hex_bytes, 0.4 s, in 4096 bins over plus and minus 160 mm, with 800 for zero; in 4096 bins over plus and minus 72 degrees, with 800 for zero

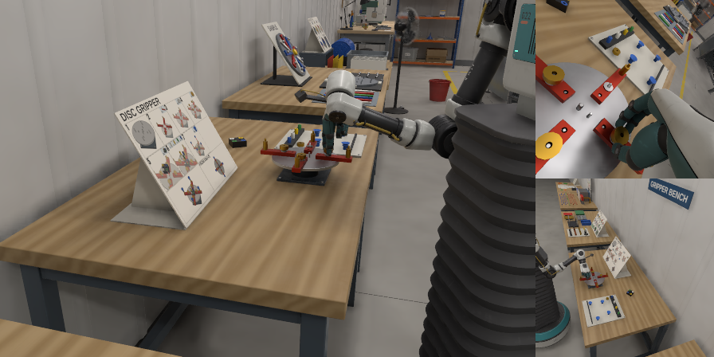R 180 416 1313, 0 100 0, 8 0 100, 19, tips 14 28 124, 24 63 125, 6 62 125, -10 43 56, -22 42 51. Base. Camera 1327, 0 36 93, 100 -1 0

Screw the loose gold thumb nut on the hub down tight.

8058087FF8037FE5EEB437EA73582480D89781C8038A8829800800800800800800800800800
